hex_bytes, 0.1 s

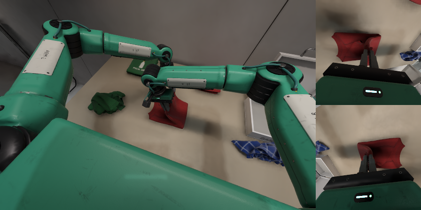R 44 525 343, 32 94 -11, -89 34 31, 5. L 84 525 472, 29 93 -23, 89 -35 -29, 7. Base. Head 20 55. Camera 1467, 0 82 57, 100 0 0

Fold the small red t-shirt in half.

8078AD83682F8077FFFB98057538397D27F5802EE9800800800800800
